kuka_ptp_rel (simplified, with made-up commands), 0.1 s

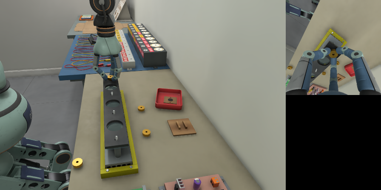R joints 20 9 123 6 38 -15, 342 -128 103, 1 0 -100, 99 -16 1, 18, tips 0 -17 146, 15 8 146, -15 9 146. Torso joints 197. Base. Camera 142 -744 414, 41 75 -52, 88 -47 1

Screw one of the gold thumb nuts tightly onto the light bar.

PTP_REL {A1 0.21, A2 0.15, A3 0.00, A4 0.67, A5 -0.16, A6 12.39}
GRIP(3.6)
